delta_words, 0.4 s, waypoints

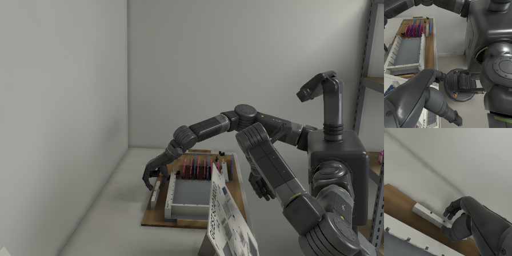R -117 599 1383, -1 100 0, -100 -1 3, 22, tips 15 28 124, 24 65 125, 6 65 125, -10 40 66, -21 39 59. L 272 458 1024, 55 81 -18, 13 -30 -95, 96, tips 15 12 123, 21 -106 124, 4 -106 125, -13 -107 122, -28 -104 102. Base. Camera 659, 1 25 97, 100 -4 0

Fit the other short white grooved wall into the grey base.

R down 14 near 1 tipaway 0 close 8t500504500i500495500m500495500r500500500l501500499 L right 0 B500500500
